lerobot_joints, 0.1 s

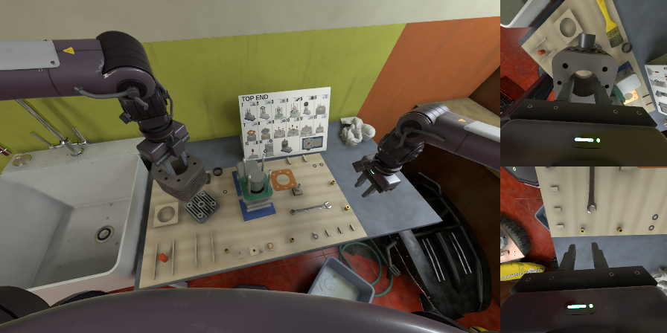R joints 96 62 -109 93 -75 2 13, 481 -359 943, 0 0 -100, 95 31 0, 30. L joints 130 47 -126 115 -75 23 37, 439 222 1081, -1 0 -100, 90 -43 -1, 36. Torso joints 791. Base. Head 3 52. Camera 133 4 1495, 61 3 -79, 5 -100 0
{"right_j1.pos": 95.5, "right_j2.pos": 62.0, "right_j3.pos": -109.4, "right_j4.pos": 93.2, "right_j5.pos": -75.3, "right_j6.pos": 1.9, "right_j7.pos": 13.1, "right_grip.pos": 27, "left_j1.pos": 130.4, "left_j2.pos": 46.8, "left_j3.pos": -125.8, "left_j4.pos": 115.0, "left_j5.pos": -74.8, "left_j6.pos": 22.6, "left_j7.pos": 37.0, "left_grip.pos": 33, "t1.pos": 791.5, "forward.pos": 0.0, "left.pos": 0.0, "turn_left.pos": 0.0, "pan.pos": 3.0, "tilt.pos": 52.0}

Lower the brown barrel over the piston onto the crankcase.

{"right_j1.pos": 95.5, "right_j2.pos": 62.1, "right_j3.pos": -109.4, "right_j4.pos": 93.3, "right_j5.pos": -75.1, "right_j6.pos": 1.9, "right_j7.pos": 13.1, "right_grip.pos": 27, "left_j1.pos": 133.6, "left_j2.pos": 42.4, "left_j3.pos": -124.7, "left_j4.pos": 113.9, "left_j5.pos": -74.9, "left_j6.pos": 27.1, "left_j7.pos": 17.2, "left_grip.pos": 46, "t1.pos": 792.1, "forward.pos": -0.1, "left.pos": 0.0, "turn_left.pos": 0.0, "pan.pos": 2.9, "tilt.pos": 52.0}
